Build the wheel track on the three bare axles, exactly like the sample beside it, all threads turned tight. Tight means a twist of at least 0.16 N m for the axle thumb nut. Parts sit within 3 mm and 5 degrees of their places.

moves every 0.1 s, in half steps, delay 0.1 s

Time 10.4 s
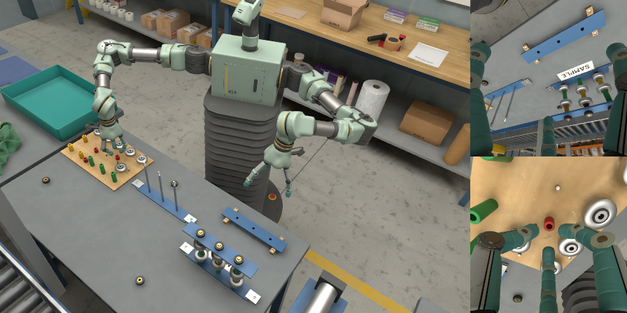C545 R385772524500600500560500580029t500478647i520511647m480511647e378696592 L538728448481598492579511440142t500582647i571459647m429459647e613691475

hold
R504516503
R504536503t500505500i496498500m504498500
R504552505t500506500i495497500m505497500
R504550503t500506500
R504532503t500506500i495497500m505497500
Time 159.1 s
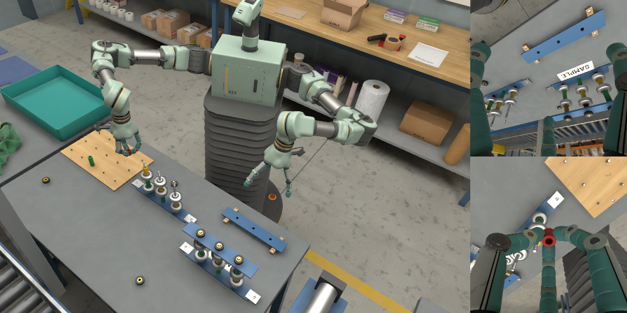C545 R418734481500600500545500589012t500486646i513507646m488507646e390674546 L539728448481598492579511440142t500582647i571459647m429459647e613691475

R613490439500526500500
R607490442500524500500
R592490451500520500500
R569492464498514501500
R540496481
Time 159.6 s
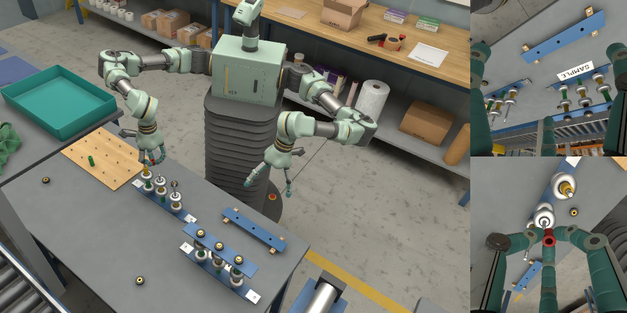C545 R439732470500600501558500581012t500486646i513507646m488507646e400672530 L539728447481598492579511440142t500582647i571459647m429459647e613691475

hold
R503498501499500498500
hold
Rt500507497i490494494
hold
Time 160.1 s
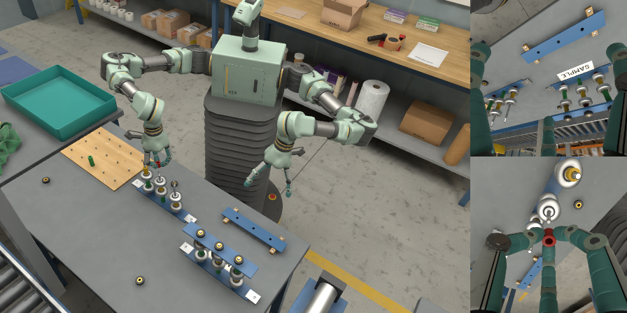C545 R443732468500600500560500580012t500486646i513507646m488507646e403672526 L539728448481598492579511440142t500582647i571459647m429459647e613691475

hold
R499498503
R497498504i489494494m508495496
hold
Rm509495496
hold
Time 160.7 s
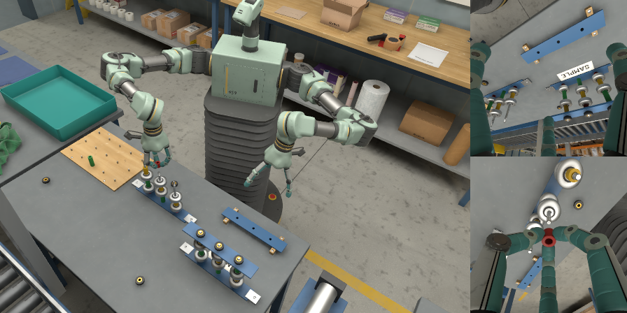C545 R442732468500600500560500580012t500486646i513507646m488506646e403672526 L539728448481598492579511440142t500582647i571459647m429459647e613691475

hold
R499512503
R497528504
R497538504
R499534503
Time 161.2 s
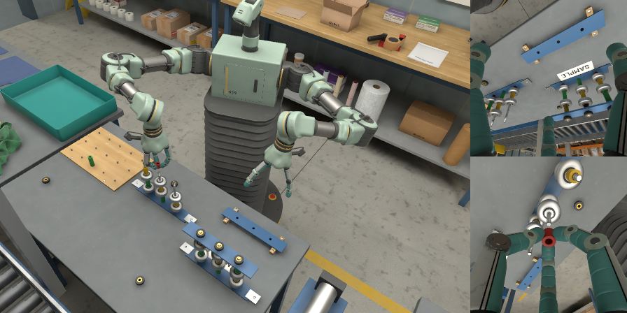C545 R442735468500600500560500580012t500486646i513507646m488506646e402675526 L539728448481598492579511440142t500582647i571459647m429459647e613691475

R499528503
R501528502
R502536504
R502548504
R499550503
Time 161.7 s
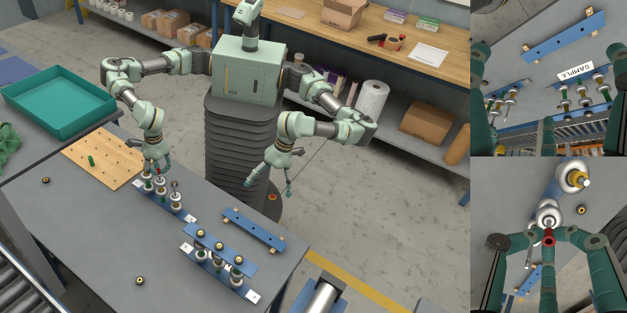C545 R442742468500600500560500580012t500486646i513507646m488506646e402678526 L539728448481598492579511440142t500582647i571459647m429459647e613691475

R499540503t500506498i492495496m507497497
R501522502t500502499i497498499m503499499
Rt500499500i501500500m499500500
R501500502t500498500i502501500m498501500
Rt500497500i503502500m497502500
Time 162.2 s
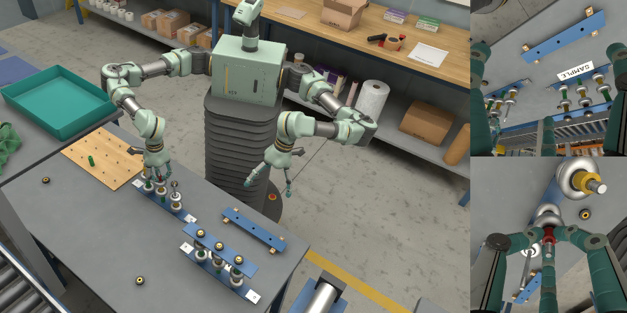C545 R442750468500600500560500580014t500485646i514507647m487507647e401683525 L539728448481598492579511440142t500582647i571459647m429459647e613691475

Rt500496500i503502500m496502500
Rt500495500i504503500m495503500
Rm496503500
Rt500497500m497502500
hold
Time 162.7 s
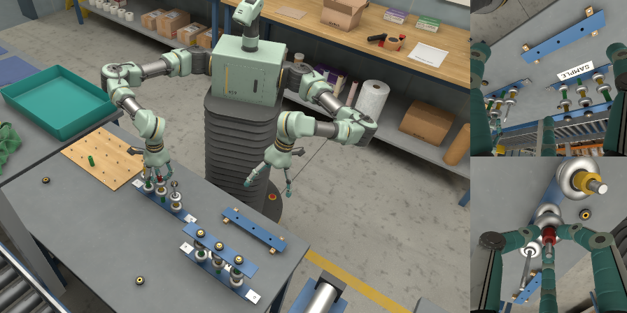C545 R442750468500600500560500580025t500479646i518510646m482510647e401683525 L539728448481598492579511440142t500582647i571459647m429459647e613691475

hold
hold
R499476503 L497512499497512499500t500496500i496502500m504502500
R497456504 L496528495496526497500t500488500i489506500m511506500
R486430511 L494540492496538497500t500488500i490506500
R468422522 L493542490496544497500t500490500i491506500m509506500
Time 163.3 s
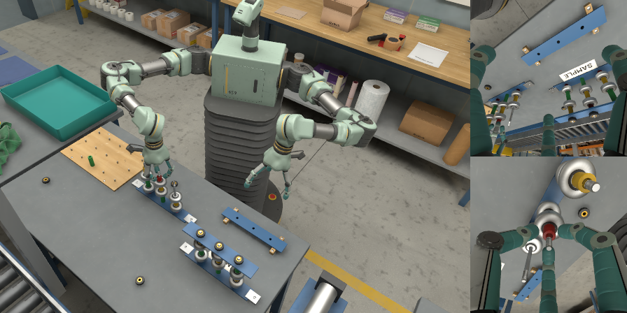C545 R441746468500600500560500580028t500478646i519511646m481511647e401681526 L538732447481598492573509433132t500574647i564463647m436463647e613692475

R439428538 L494540492494544496500t500493500i491506500m509506500
R412446553 L492538493494544496500t500495500i490506500m510506500
R395472564 L492534493494544496500t500495500i490505500m510505500
R387488565 L492534493496544495500t500494500i490505500m510505500
R387500565 L493534495496544495500t500493500i490505500m510506500
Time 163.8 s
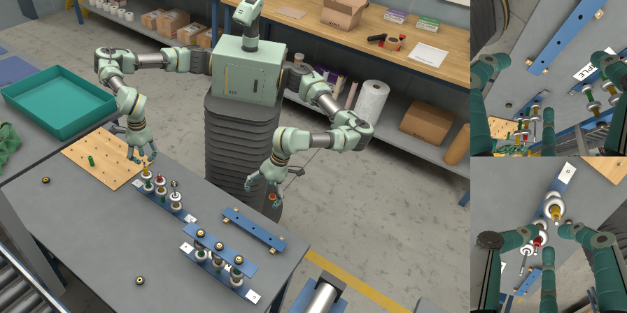C545 R425734477500600500560500580028t500478646i519511646m481511647e393674538 L537741444481598495546505412103t500563647i550471647m450471647e612695474

R387506565 L495534494496542495500t500492500i496502500m504502500
R391512564 L495532494496544495500t500492500i496502500m504502500
R393522563 L496530491495544494500t500491500i497502500m503502500
R394532562 L494532492495544494500t500496500i500501500m500501500
R396542561 L495532494497542493500t500497500i491506499m509506499
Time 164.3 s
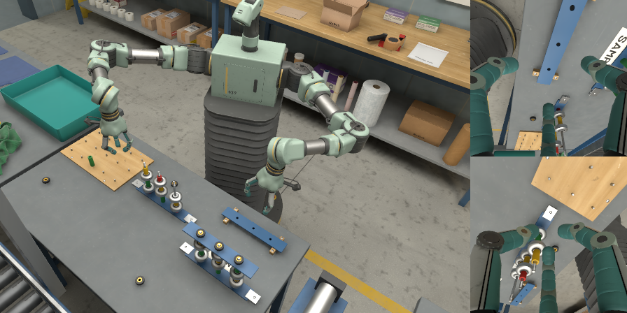C545 R400737491500600500560500580028t500478646i519511646m481511647e384678558 L535749443485599498514501401083t500551647i542475647m458476647e608697473

R400550559e483528561 L495532494497542493500t500498500i499501500m501501500
R402556558e487528555 L497532493497542493500t500494499i492504499m508504499
R403558558e489528547 L497532493497544493500t500497500i502498500m498498500
R403560558 L495534494497544493500
R407560556 L495534494497544493500
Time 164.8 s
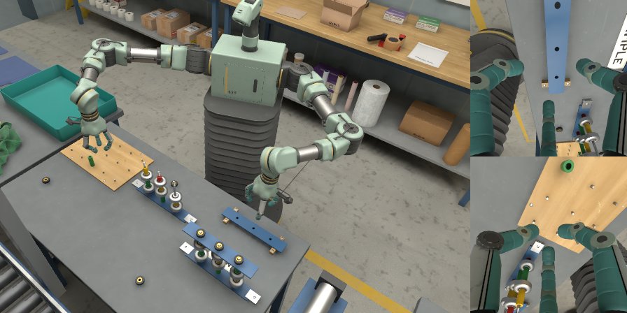C545 R375751505501600500560500580028t500478646i519511646m481511647e379686576 L533757440491600500477498403074t500547647i538478646m462478646e603698471

R414562552 L495538494498542492500
R435556540 L496540491497542490500
R458548527 L496542491497542490500i501500500m499500500
R482528513 L497542493498538492500
L498540496499530494500
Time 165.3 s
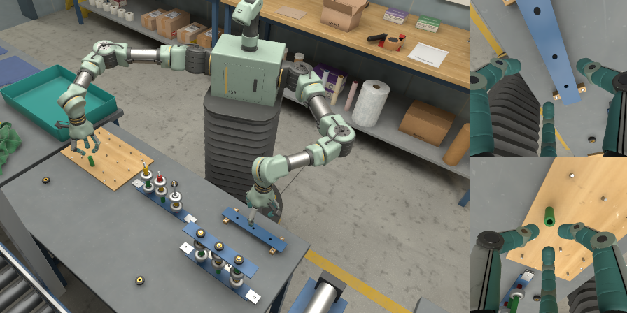C545 R361763513501600500560500580028t500478646i519511646m481511647e378691581 L532766439498600501449499414077t500547647i540477646m460477646e597699470

R501498502 L500528500498520496500
hold
hold
hold
hold
hold
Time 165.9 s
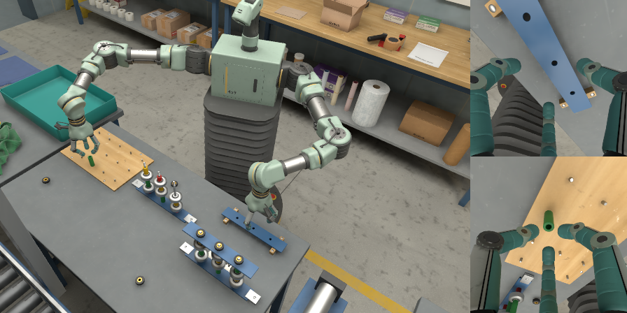C545 R360764513500600500560500580028t500478646i519511646m481511647e378691581 L532771438500600500440500420077t500547647i540477646m460477646e595701469

R504496500
L504496503
hold
hold
R504496503 L503496501
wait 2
R503514501
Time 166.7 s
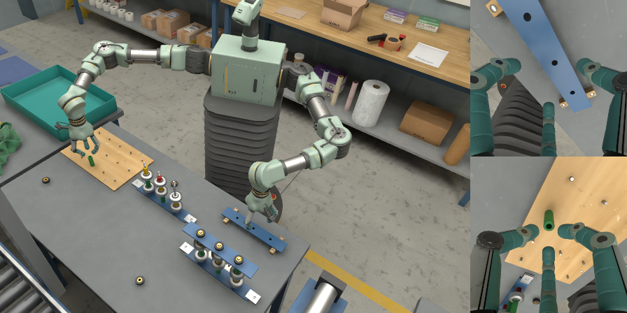C545 R361764513500600500560500580028t500478646i519511646m481511647e378691581 L532770438500600500440500420077t500547647i540477646m460477646e595701469

R504534503t500503500i497498500m504498500
R504552503t500504500i496498500
R503550501t500504500i496498500m505498500
R503534501t500504500i496498500m505497500
Rt500504500i496498500m505497500
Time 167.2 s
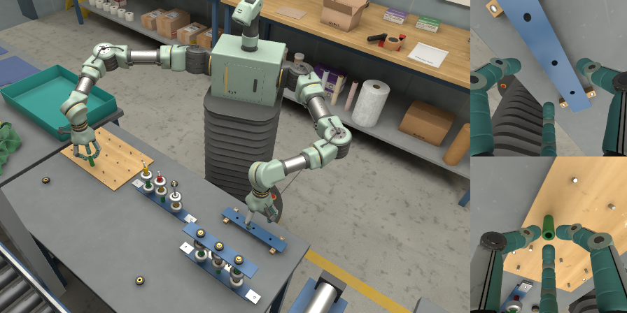C545 R361772513500600500560500580021t500481646i516509647m484509647e378694579 L532770438500600500440500420077t500547647i540477646m460477646e595701469

Rt500504500i496498500m505497500
Rt500504500i496497500m505497500
Rt500502499i497498498m504498498
Rt500505497i492496495m508495495
Rt500508495i488494492m512493492
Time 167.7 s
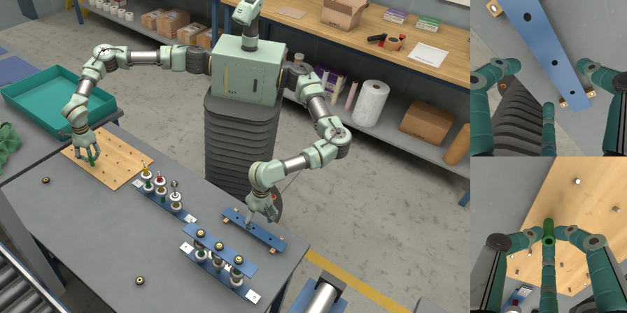C545 R361774513500600500560500580014t500484647i513508647m488507648e378694579 L532770438500600500440500420077t500547647i540477646m460477646e595701469

R503494501t500508496i489494494m511494493
R503480501
R508462498
R525442488
R546430476
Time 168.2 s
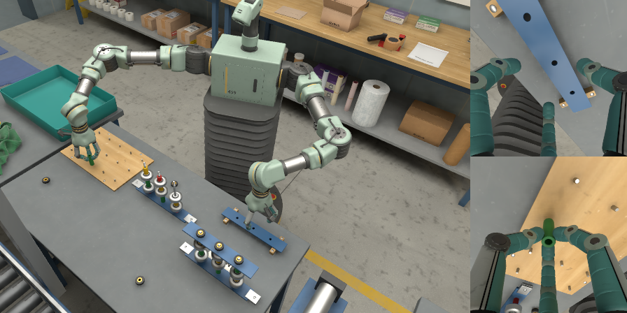C545 R361771513500600500560500580012t500485646i513507646m489506646e378694580 L532770438500600500440500420077t500547647i540477646m460477646e595701469

R567420463
R578418456e505464464
R586418452
R587418451
R587418451
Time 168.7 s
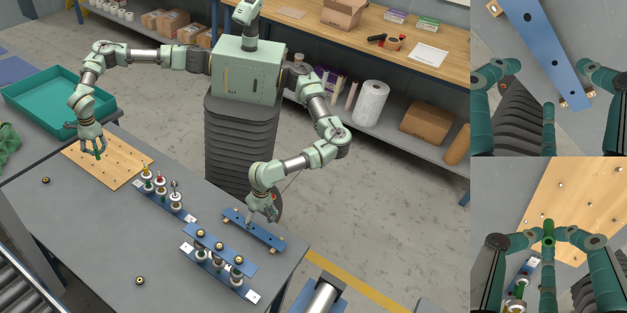C545 R374755505500600500560500580012t500485646i513507646m489506646e379687576 L532770438500600500440500420077t500547647i540477646m460477646e595701469

R587418451
R589418450
R589418450
R591422449i490494495m511496495
R593426449
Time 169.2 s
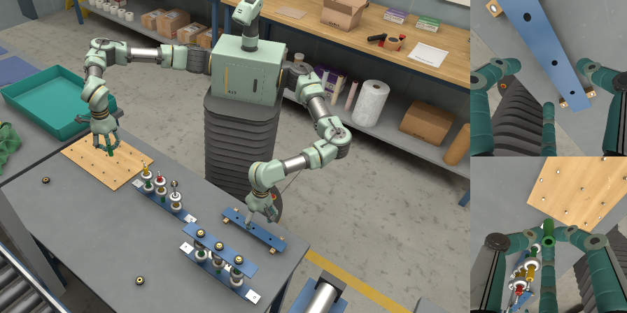C545 R395736493500600500560500580012t500485646i513507646m489506646e383677561 L532770438500600500440500420077t500547647i540477646m460477646e595701469

R598438446
R602448444
R606464440
R608476439
R610488438
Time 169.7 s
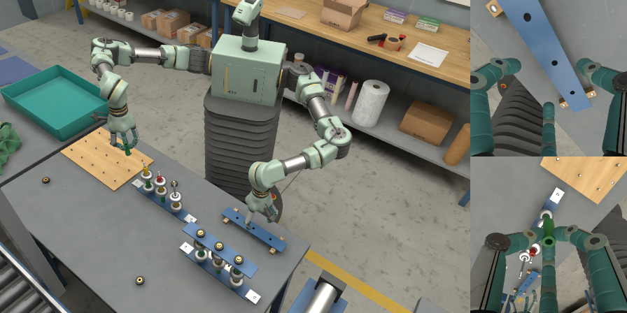C545 R415725481500600500560500580012t500485646i513507646m489506646e390670547 L532770438500600500440500420077t500547647i540477646m460477646e595701469

R610496438e564486407
R610500438
R610500438
R608498439
R604498443
